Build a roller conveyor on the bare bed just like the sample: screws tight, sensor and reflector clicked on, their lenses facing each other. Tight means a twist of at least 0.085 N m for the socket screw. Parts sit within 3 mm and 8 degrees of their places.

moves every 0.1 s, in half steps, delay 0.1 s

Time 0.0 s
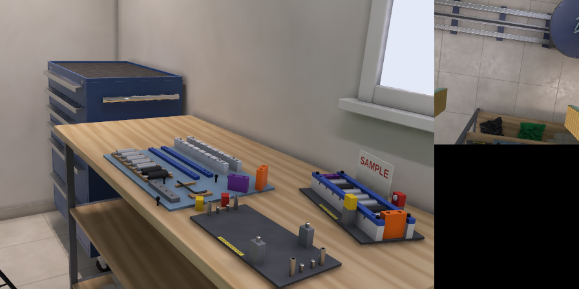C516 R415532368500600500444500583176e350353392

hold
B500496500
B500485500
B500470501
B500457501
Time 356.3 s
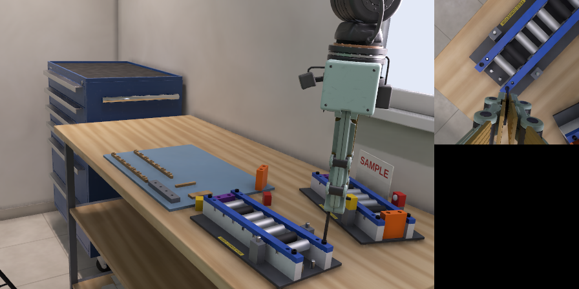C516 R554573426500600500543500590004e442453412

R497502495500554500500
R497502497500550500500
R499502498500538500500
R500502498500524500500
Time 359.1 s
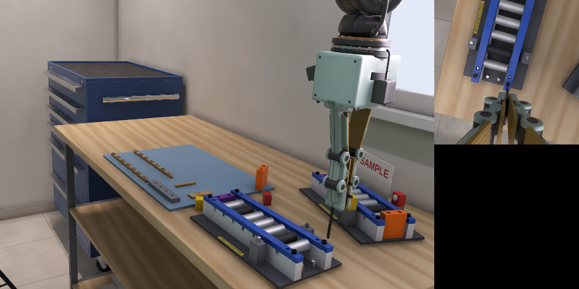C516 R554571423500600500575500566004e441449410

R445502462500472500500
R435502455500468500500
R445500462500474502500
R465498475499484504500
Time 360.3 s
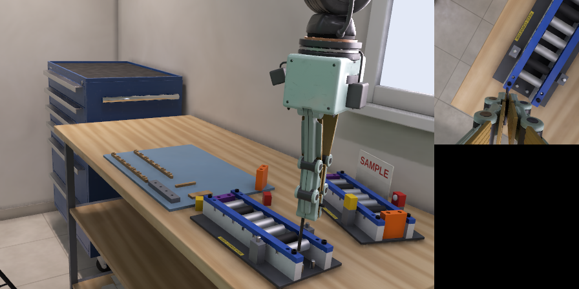C516 R539571413500600500556500583004e436430405

R491506512
R496508507
R500510502
R500510500
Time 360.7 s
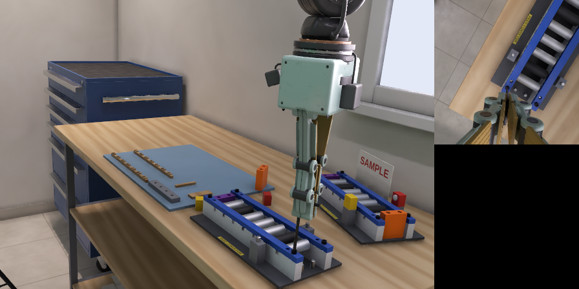C516 R538573415501600500556500583004e436429406

hold
R500504500
hold
hold
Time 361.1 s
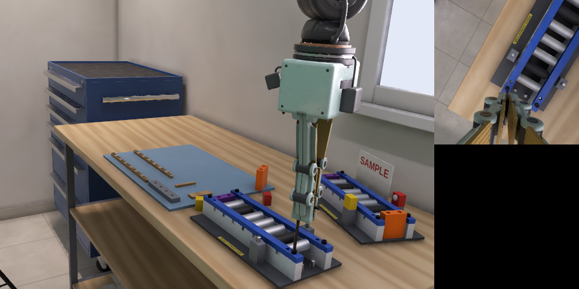C516 R538574415500600500556500583004e436430406

R498502500500516500500
R498502500500534500500
R497502497500546500500
R497502497500552500500
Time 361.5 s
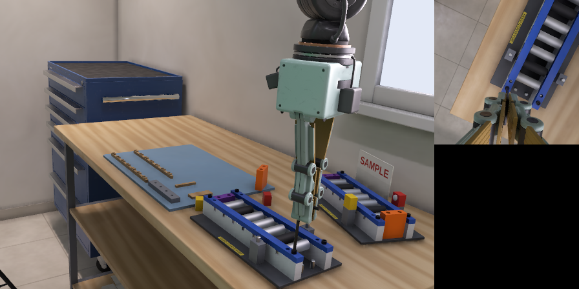C516 R538573415500600500566500575004e436430406

R497502497500554500500
R497502497500550500500
R498502500500538500500
R498502500502524500500
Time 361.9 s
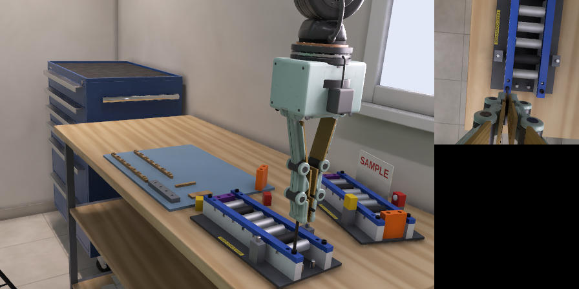C516 R537573414501600499590500544004e436429406

R500502500502512500500
hold
hold
R502502500500486500500
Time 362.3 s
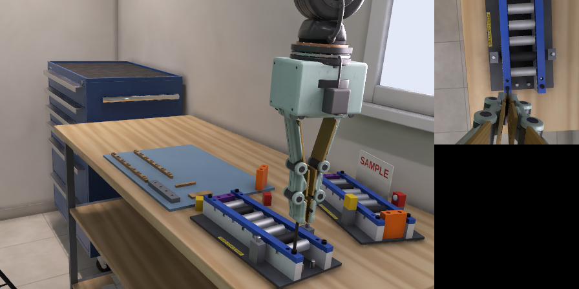C516 R537574414500600499592500538004e436429406

R504500501500470500500
R502498500500476500500
R502494500500490500500
R500488498
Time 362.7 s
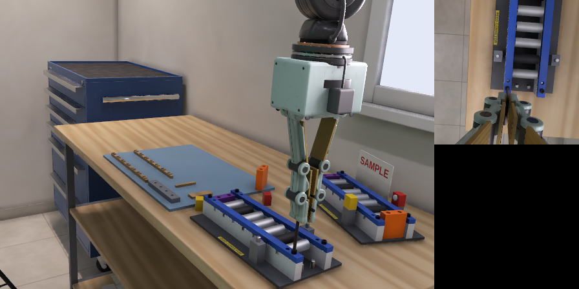C516 R537573415500600499586500551004e436429406

R502484499
R503486495
R506492491
hold
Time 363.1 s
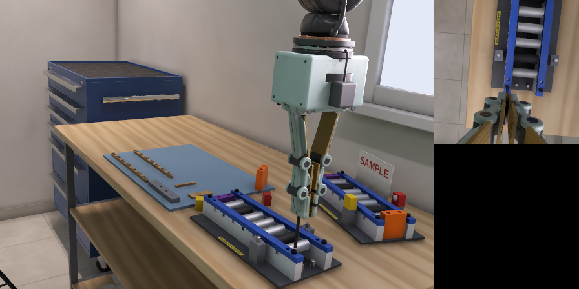C516 R538571414500600499586500551004e435428405

R503500497
hold
hold
R497486505500496500500
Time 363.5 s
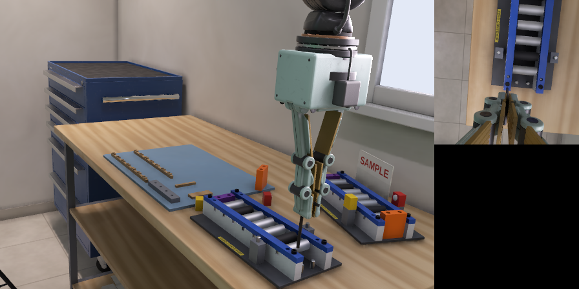C516 R538571413500600499586500551004e435428405

R491472512500490500500
R477470534500476500500
R465484557500458500500
R449498584500440502500
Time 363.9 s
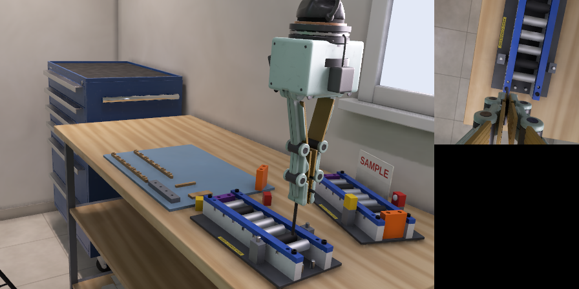C516 R534566420501600500575499566004e432421408

R438500600500426502500
R432502611500418502500
R431504613500418502500
R429504612501418504500
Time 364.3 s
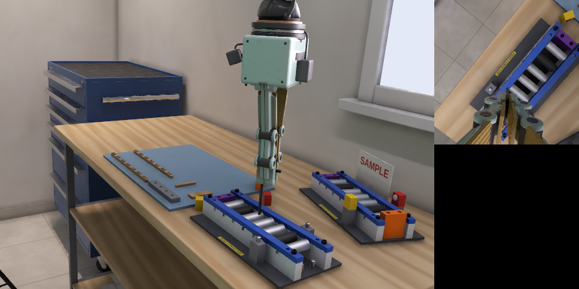C516 R520567442502600499527500596004e426412423

R432502611501418504500
R432502609501418502500
R435504606501422502500
R443506591501432502500
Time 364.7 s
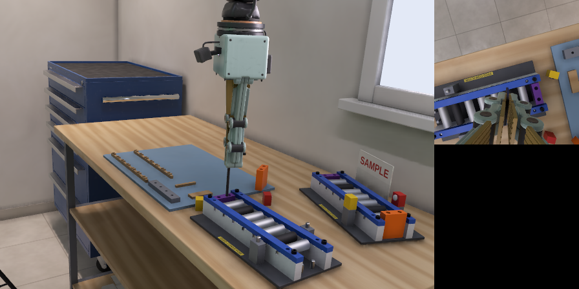C516 R506567465502600499468501595004e419407437

R456512572501446502500
R473518545503466503500
R487522519503486503500
R497516505503496503500
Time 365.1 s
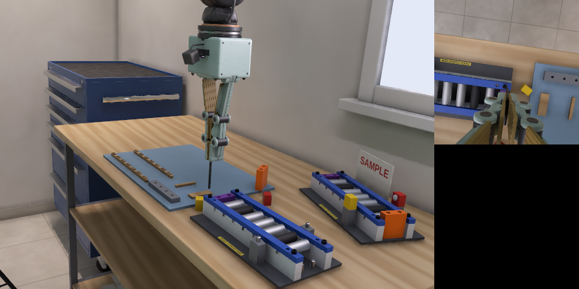C516 R499571476501600500443501582004e417407444

hold
hold
hold
R506502493
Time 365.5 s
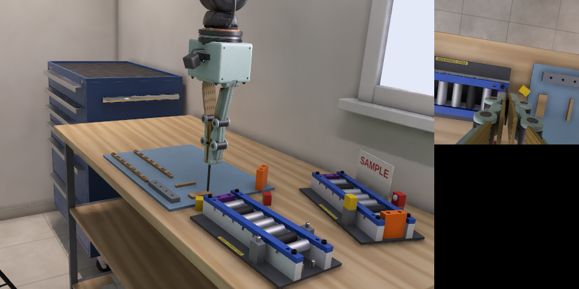C516 R499571476500600501443499582004e417408444

R510504486
R507508487
R504510493
R500510498499500498500
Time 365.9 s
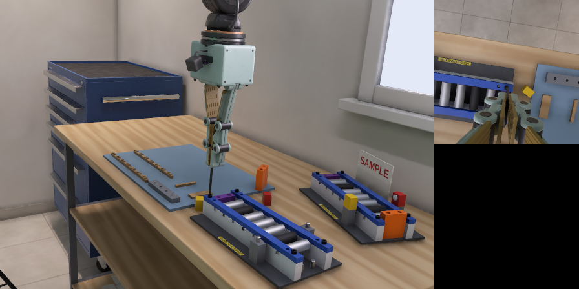C516 R501573474500600501443499582004e418410442

R500508500
hold
R500504500
hold
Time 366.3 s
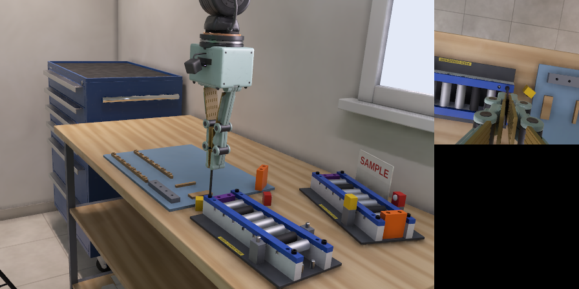C516 R501574474501600500443500582004e418410443

hold
R502502499500516500500
R503502497500534500500
R503502497500548500500
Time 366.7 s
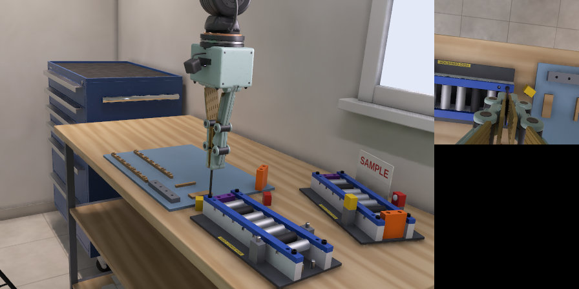C516 R501574474500600500453500588004e419410443

R501500496500554498500
R501500496500554500500
R501502496500548500500
R503502497500536502500
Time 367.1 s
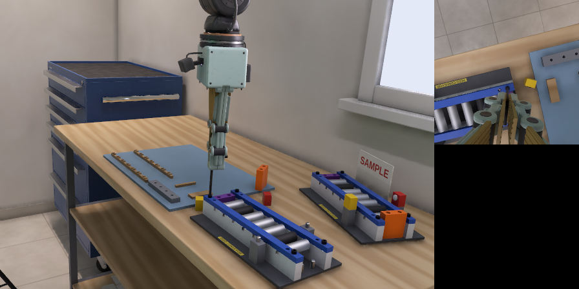C516 R501574473501600500484500599004e418409442

R500500498500524500500
R500500498500512500500
R500500500
hold
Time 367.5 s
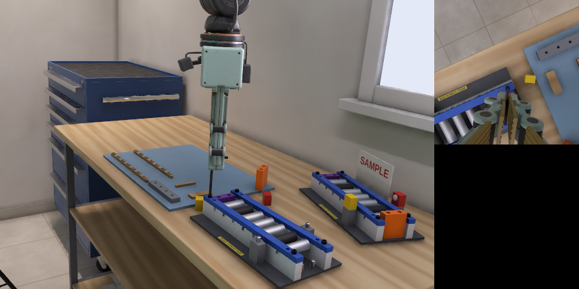C516 R501574473501600500497500600004e418409442

hold
R500500498500518500500
R500500498500532500500
R500500498500524500500
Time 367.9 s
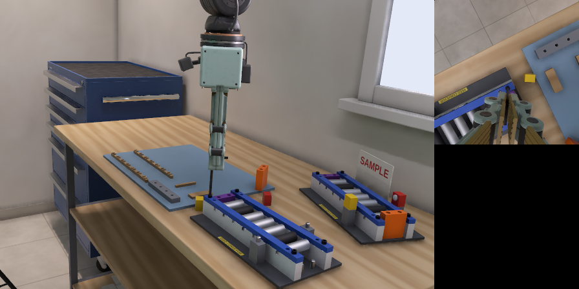C516 R501574472501600500505500600004e419410442

hold
hold
R502502500500486500500
R501500502500470500500
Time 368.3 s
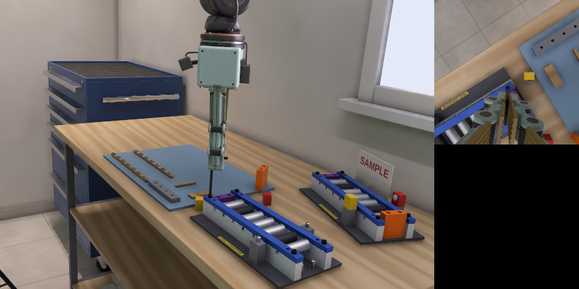C516 R501574472501600500510500599004e419409442

R501500502500476500500
hold
hold
R500502500500500500528
hold
